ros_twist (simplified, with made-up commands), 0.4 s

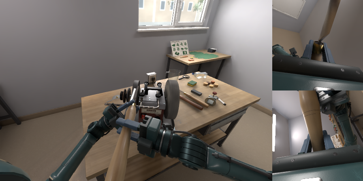R 336 140 346, 15 99 -3, -11 -2 -99, 31. L 459 132 336, 36 -75 56, 3 61 79, 26. Base. Head 16 32. Camera 116 25 638, 81 24 -54, 28 -96 0

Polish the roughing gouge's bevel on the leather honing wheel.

right_twist: {linear: {x: -0.001, y: 0.000, z: -0.009}, angular: {x: 0.00, y: 0.06, z: 0.00}}
right_gripper: {position: 0.046}
left_twist: {linear: {x: -0.004, y: 0.000, z: -0.002}, angular: {x: 0.15, y: 0.05, z: -0.02}}
left_gripper: {position: 0.000}
cmd_vel: {linear: {x: 0.000, y: 0.000}, angular: {z: 0.000}}
head: {pan: 0.00, tilt: 0.00}
